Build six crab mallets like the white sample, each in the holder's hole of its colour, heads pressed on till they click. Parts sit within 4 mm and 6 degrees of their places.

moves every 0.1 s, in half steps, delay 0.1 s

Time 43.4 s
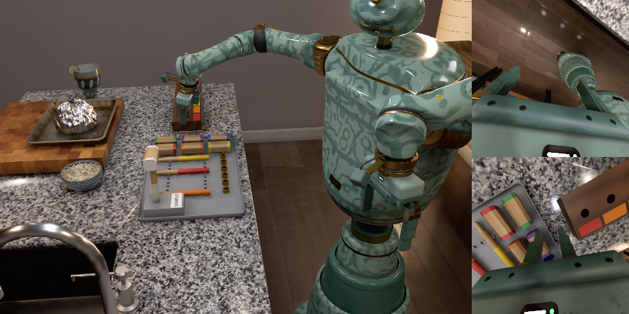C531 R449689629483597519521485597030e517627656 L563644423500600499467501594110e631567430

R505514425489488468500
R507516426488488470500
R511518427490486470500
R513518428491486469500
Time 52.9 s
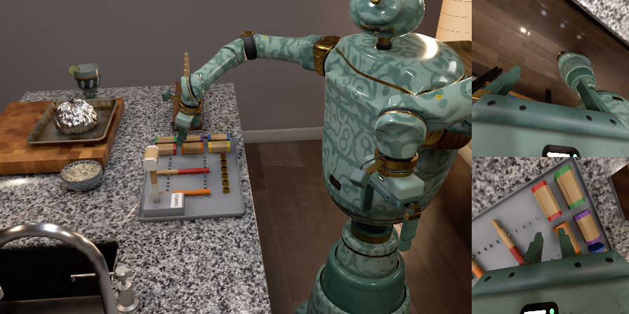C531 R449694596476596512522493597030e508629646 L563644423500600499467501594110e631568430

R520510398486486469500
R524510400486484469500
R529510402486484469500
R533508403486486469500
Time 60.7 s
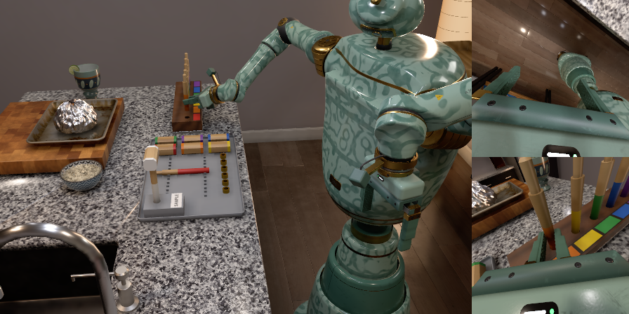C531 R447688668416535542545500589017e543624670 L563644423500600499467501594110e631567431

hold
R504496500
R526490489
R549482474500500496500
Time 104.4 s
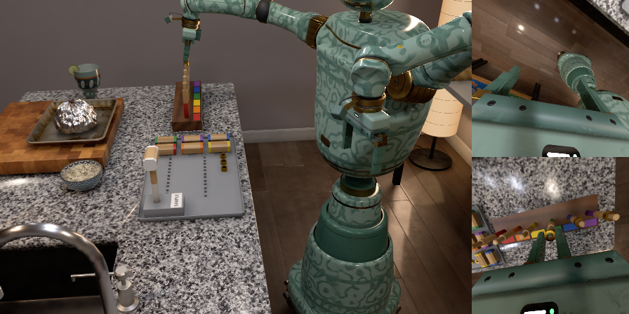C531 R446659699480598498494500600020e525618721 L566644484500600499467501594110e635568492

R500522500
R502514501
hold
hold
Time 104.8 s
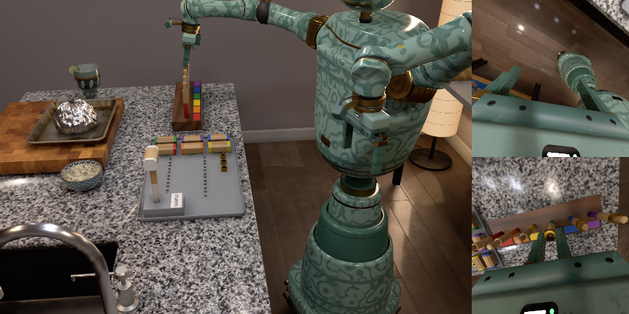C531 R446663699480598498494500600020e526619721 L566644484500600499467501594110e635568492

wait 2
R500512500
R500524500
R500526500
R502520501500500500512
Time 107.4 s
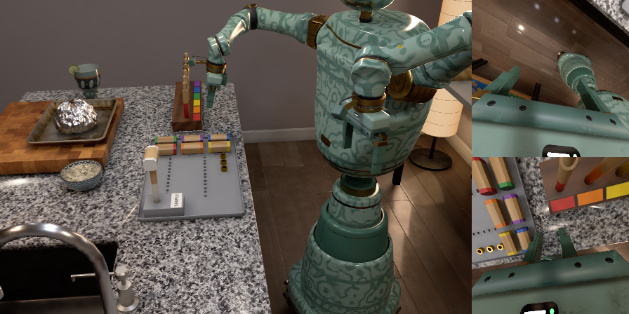C531 R471681643480598499494500600032e510621707 L566643484500600499467501594110e635568491

R522524399
R522526399
R521526401
R521526401
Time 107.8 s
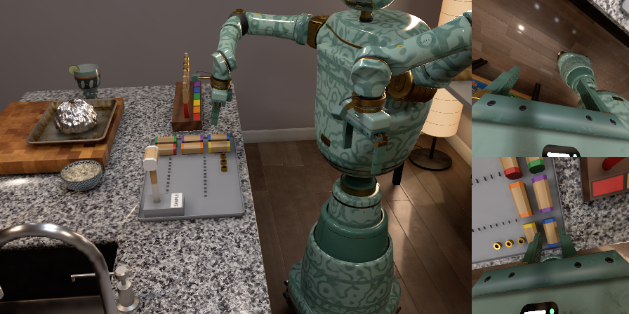C531 R476687618480598499494500600032e499621688 L566644484500600499467501594110e635567491

R522524399
R522524399
R522524399
R520524403
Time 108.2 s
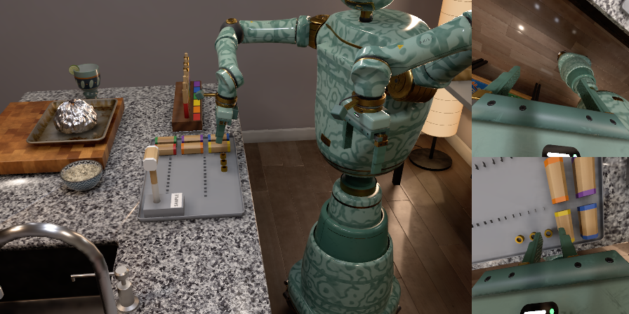C531 R480693596480598499494499600032e493624667 L566644484500600499467501594110e635567491

R517520417
R513516434
R506508464
hold
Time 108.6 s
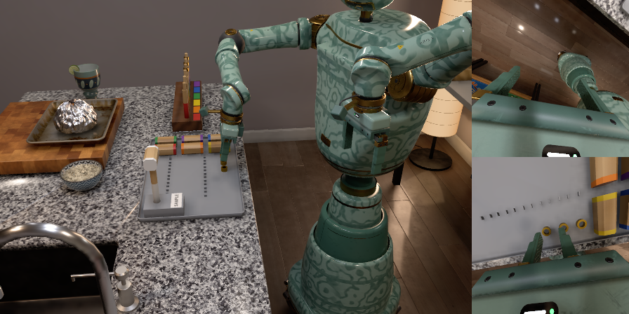C531 R484698578480598500494499600032e493628648 L566644484500600499467501594110e635567491

R500498500
hold
hold
hold
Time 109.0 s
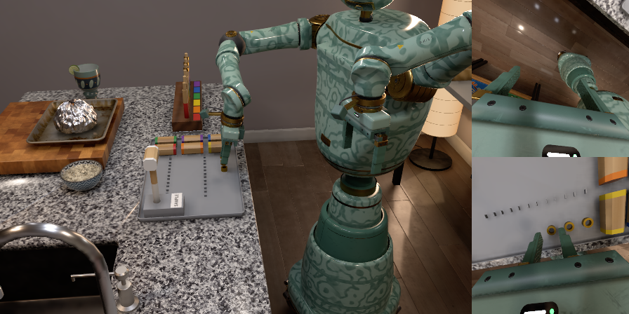C531 R484698576480598499494500600032e493628647 L566643484500600499467501594110e635567491

R499498502
hold
hold
hold
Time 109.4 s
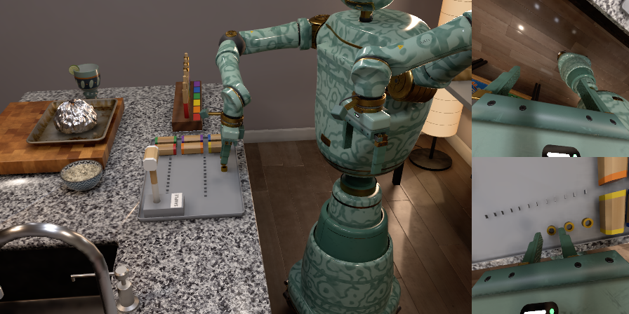C531 R484698576480598499494500600032e493628647 L566644484500600499467501594110e635567491

R501520503
R501542503
R502544501
R502534501
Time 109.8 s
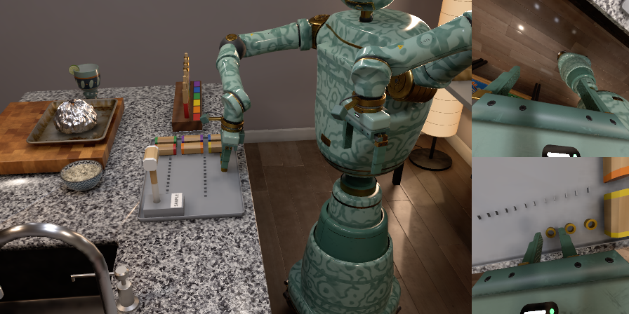C531 R484704577480598499494500600032e493631647 L566644484500600499467501594110e635567491

R502520501
R501506503
hold
R500498500500500500468
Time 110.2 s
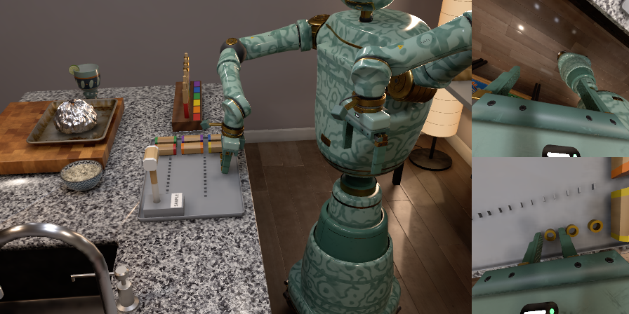C531 R484707577480598499494500600032e494634646 L566644484500600499467501594110e635567491

R500498500
hold
hold
R500496500
R499474502
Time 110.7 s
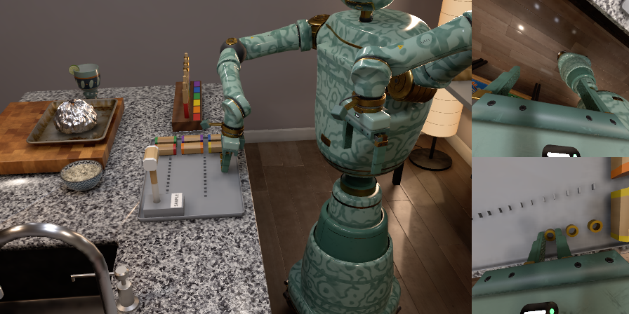C531 R484707577480598499494500600020e494634646 L566644484500600499467501594110e635567491

R498448510
R491438535
R481440561500500500500
R473444582
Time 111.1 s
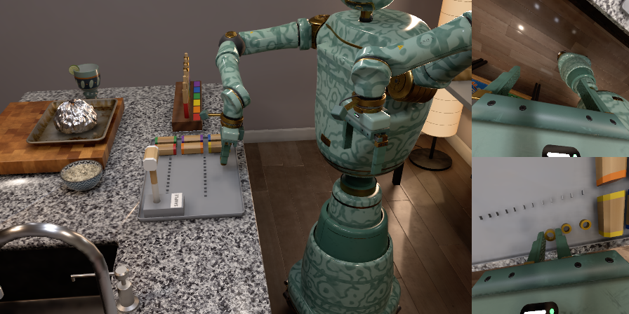C531 R483698580480598499494500600020e493628651 L566644484500600500467501594110e635567491

R472450590
R471454592
R470456594
R470458594
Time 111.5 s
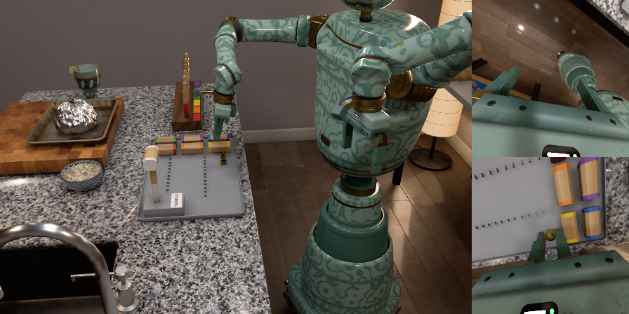C531 R477687598480598498494501600020e493621670 L566644484500600500467501594110e635567491

R469460595
R469460595
R469460595
R469460595
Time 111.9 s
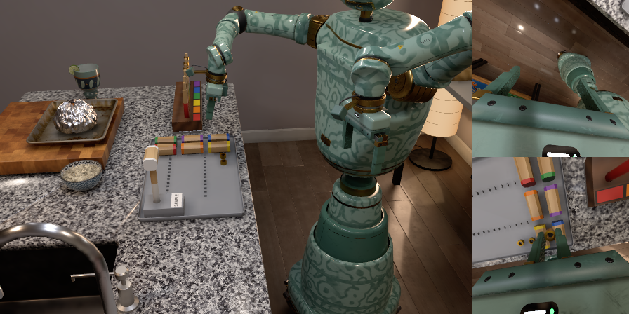C531 R472680616480598498494501600020e499617689 L566644484500600500467501594110e635567491

R469462595
R469462595
R469464595
R470464594
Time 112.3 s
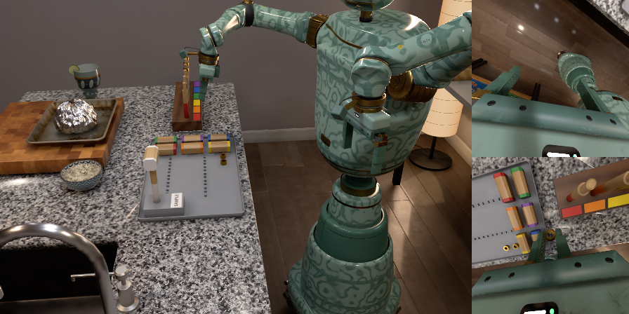C531 R464670639480598498494501600020e508616704 L566644484500600500467501594110e635567491

R470462594
R470464594
R470464594
R469464595
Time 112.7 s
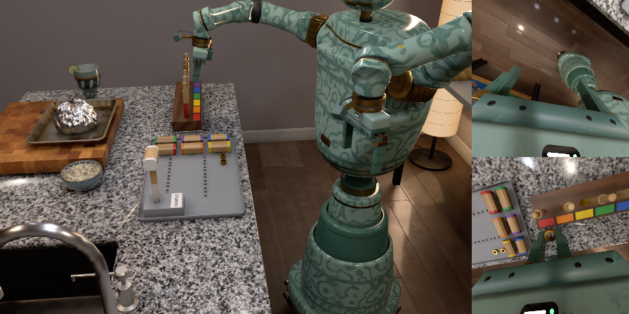C531 R458662659480598498494501600020e517616714 L566644484500600499467501594110e635567491

R470464594
R475470580
R481476561
R489486534
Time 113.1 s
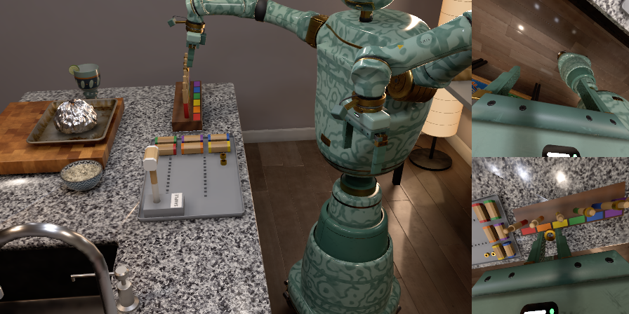C531 R452656677480598498494501600020e522616718 L566644484500600499467501594110e635567491

hold
hold
hold
hold
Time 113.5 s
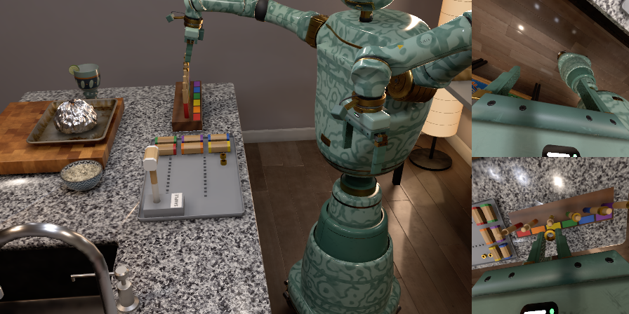C531 R450653683480598498494500600020e523616719 L566644484500600499467501594110e635567491

hold
hold
R501500498
hold
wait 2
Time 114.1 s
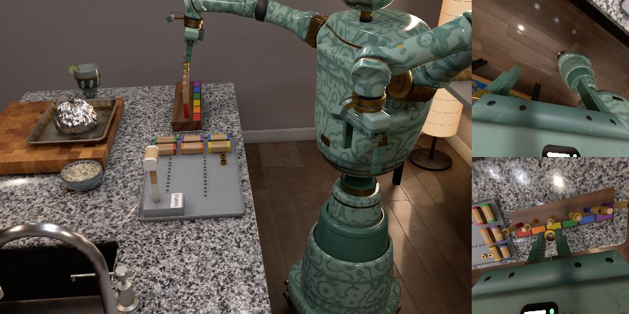C531 R450654683480598498494500600020e523616718 L566644484500600499467501594110e635567491

R491512501
R483526500
R485530501
R491528501
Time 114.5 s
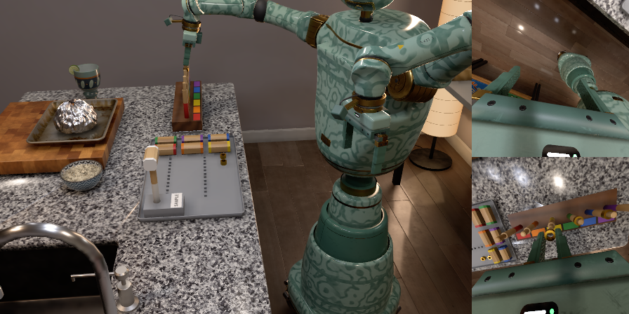C531 R449656683480598498494501600020e522617718 L566644484500600499467501594110e635567491

R496524500500500500500
R500522500
R500514500
hold
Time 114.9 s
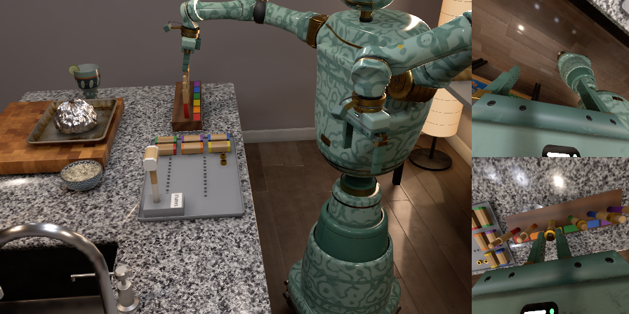C531 R447663683480598498494500600020e521618717 L566644484500600499467501594110e635567491

hold
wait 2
R502512501
R502526501
R501526498
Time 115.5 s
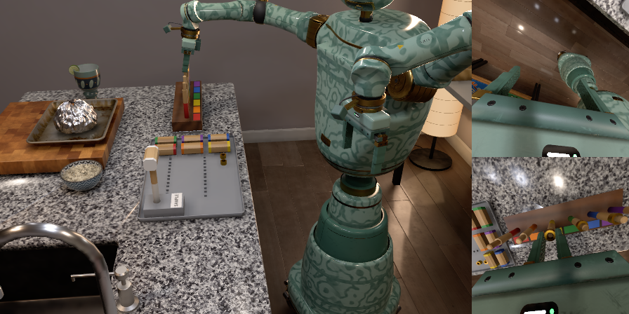C531 R447664683480598499494500600020e521618718 L566644484500600499467501594110e635567491

R500518500500500500512
R502510501
hold
hold
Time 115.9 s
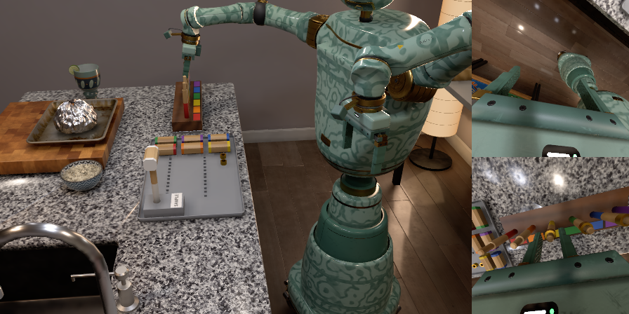C531 R447668683480598499494500600032e522620718 L566644484500600499467501594110e635567491

R504498500
R527492502
R552488499
R560496478
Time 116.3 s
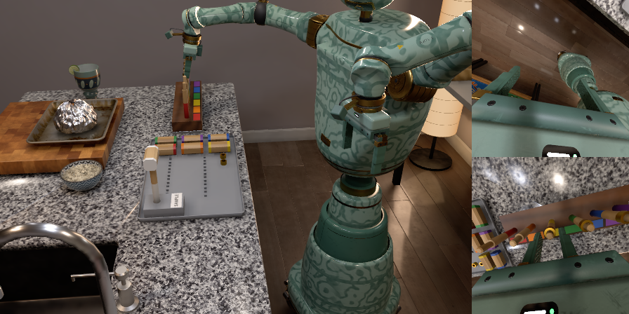C531 R449668683480598499494500600032e523620719 L566644484500600499467501594110e635567491

R553510452
R543522427
R537528409
R533530403e461496472
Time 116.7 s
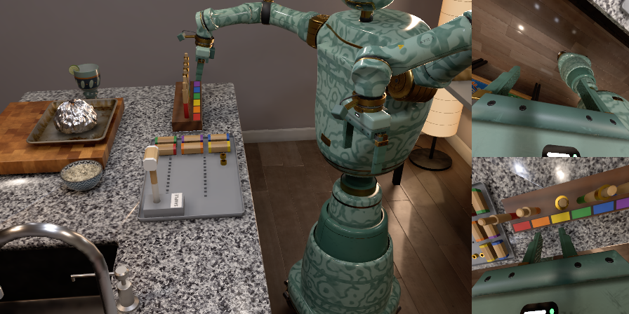C531 R460669676480598499494500600032e526620721 L566643484500600499467501594110e635567491

R531530403e457496466
R529528404e452498458
R529532404e450500453
R527532403
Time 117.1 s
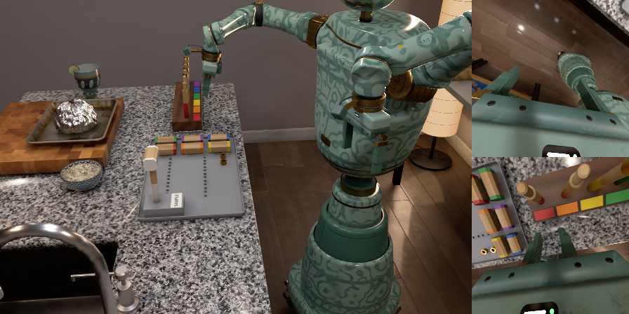C531 R467676653480598499494500600032e517620714 L566643484500600499467501594110e635567491

R527530403
R528530401
R527532403
R524530404
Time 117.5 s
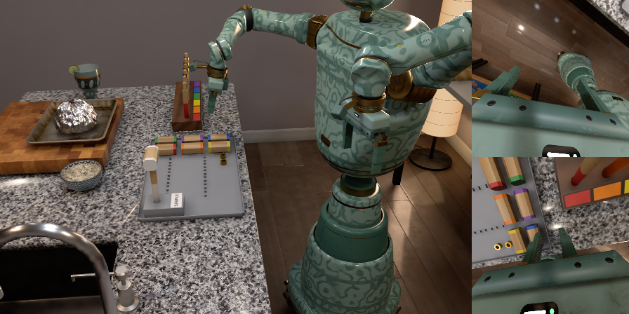C531 R472682634480598499494500600032e505621700 L566643484500600499467501594110e635568492

R524530404
R523530402
R525532402
R524532404499500502500
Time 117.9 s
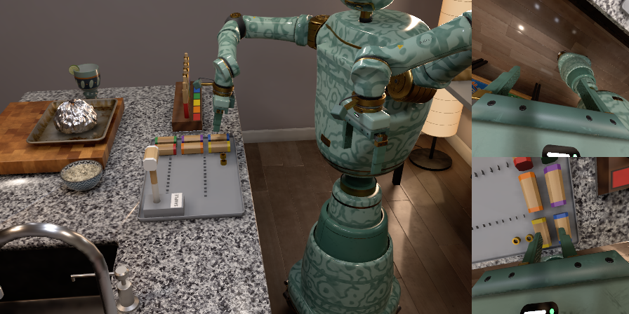C531 R478690611480598499494500600032e496623681 L566644484500600499467501594110e635568492

R523530406
R519526417
R514520437
R509510467
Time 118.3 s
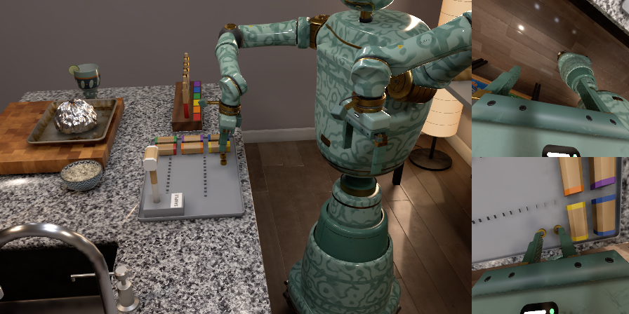C531 R482697591480598500495499600032e492627661 L566644484500600499467501594110e635568492

R504502491
hold
hold
hold
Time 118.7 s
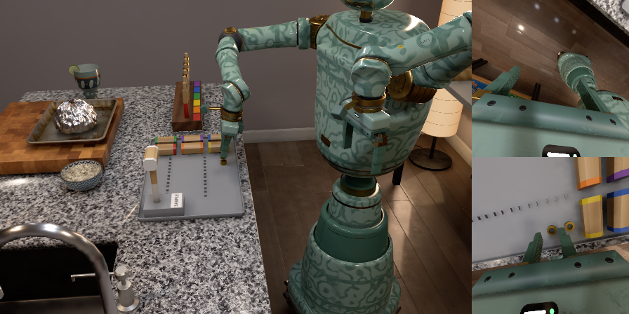C531 R483698586480598499495500600032e492628657 L566644484500600499467501594110e635568491

hold
hold
R499498502
hold
hold
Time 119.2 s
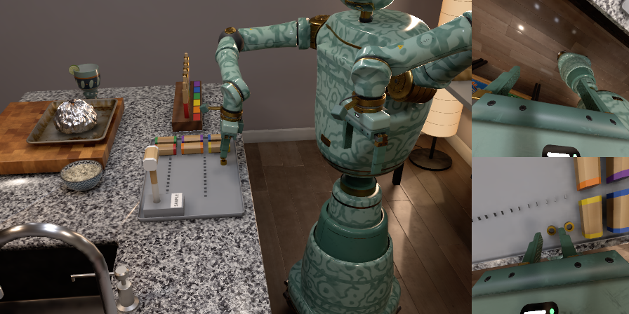C531 R483698586480598499494500600032e492628657 L566644484500600499467501594110e635568491

hold
R502520501
R504540501
R501544503
R499534502
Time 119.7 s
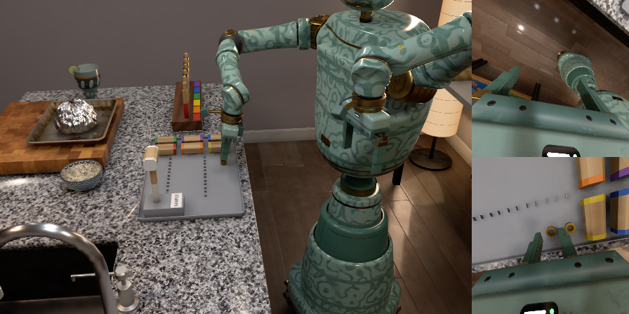C531 R484702586480598499495500600032e493631656 L566644484500600499467501594110e635568491

R502520501
hold
hold
R500498500500500500468
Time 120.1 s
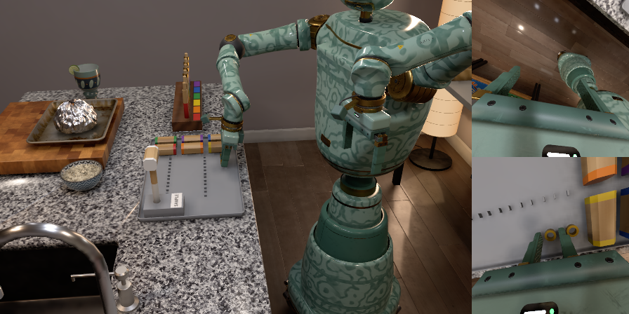C531 R483707587480598499494500600032e493634656 L566644484500600499467501594110e635568491

hold
hold
hold
R501496503
R501472503
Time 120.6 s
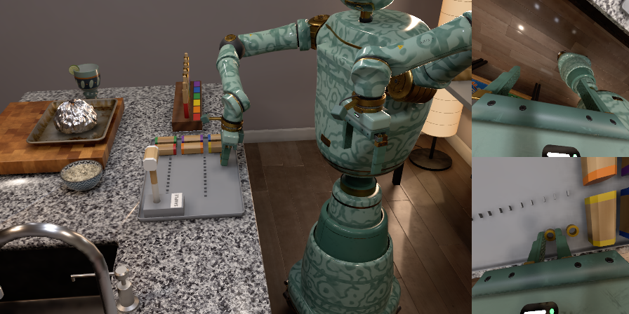C531 R483707586480598499494500600020e493634656 L566644484500600499467501594110e635568491

R497446507
R488434532
R477434560
R469436576
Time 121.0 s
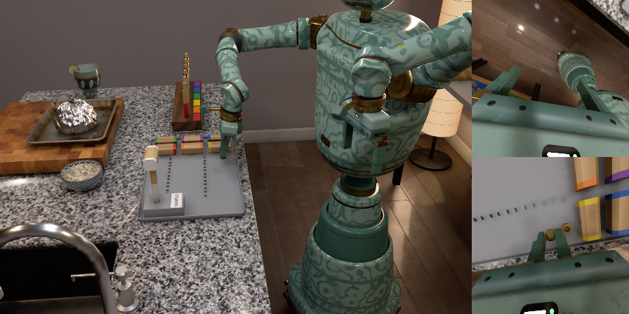C531 R482698589479598499494500600020e492628660 L566644484500600500467501594110e635568491

R466442583
R467446586
R467448586
R464450587
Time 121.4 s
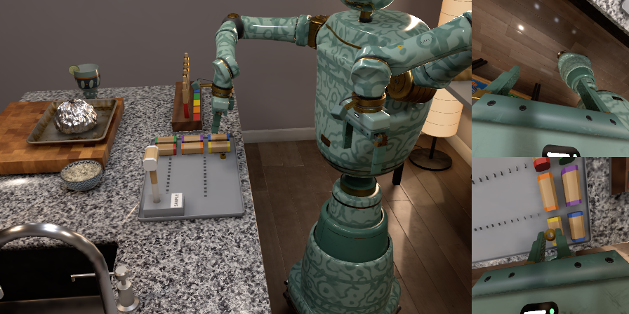C531 R476687604480598499494500600020e495620678 L566644484500600499467501594110e635568491

R463452589
R463452591
R463452589
R465452590
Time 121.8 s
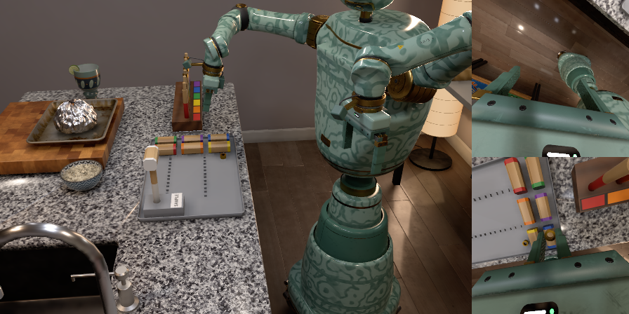C531 R468674626480598498494500600020e502617695 L566644484500600500467501594110e635568491

R465454590
R463454589
R463456589
R463456589
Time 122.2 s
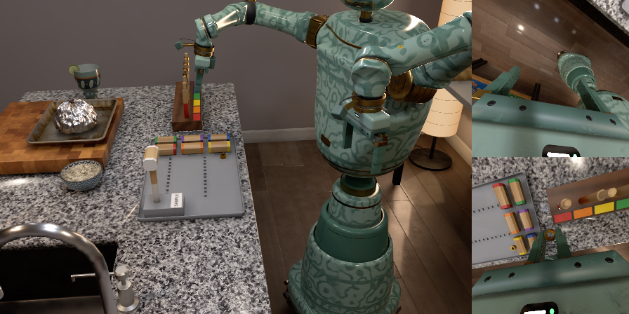C531 R461666643480598498494500600020e510615706 L566644484500600499467501594110e635568491

R467456586
R471462575
R477470560
R487484534
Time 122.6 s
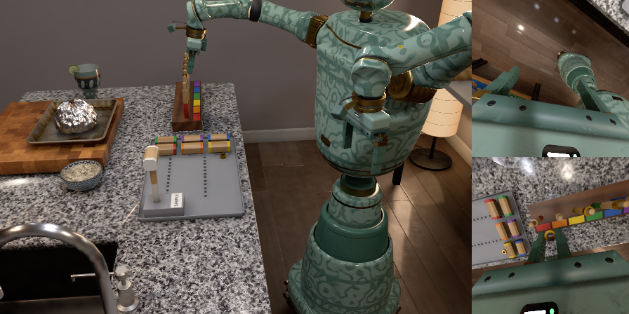C531 R453655663480598498494501600020e516614712 L566643484500600499467501594110e635568491

hold
hold
hold
hold
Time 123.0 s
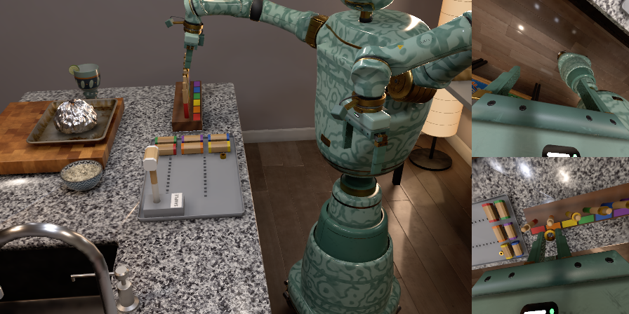C531 R451653668480598499494500600020e517614713 L566644484500600499467501594110e635568491

R489512500
R481526499
R484530498
R490528498500500500500
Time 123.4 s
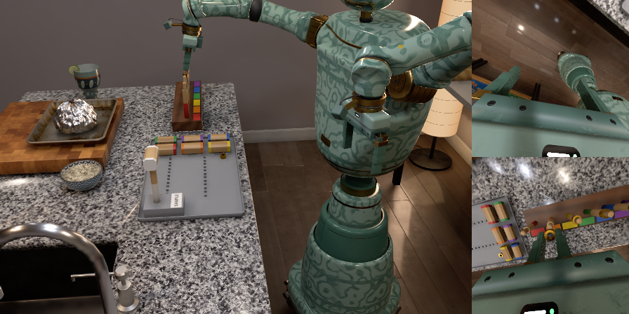C531 R449656667480598499494500600020e516615712 L566644484500600499467501594110e635568491

R497526501
R500522500
R502514501
hold
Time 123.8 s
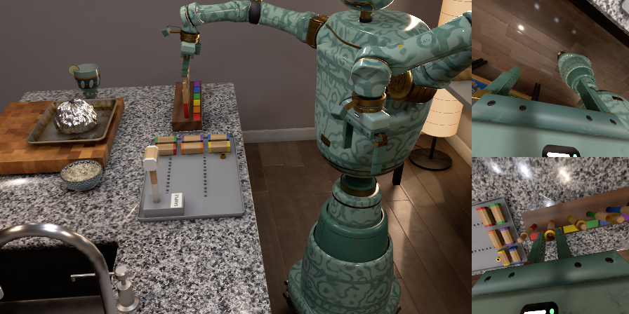C531 R448661667480598499494500600020e515617712 L566644484500600499467501594110e635568491

hold
hold
R500512500
R500526500
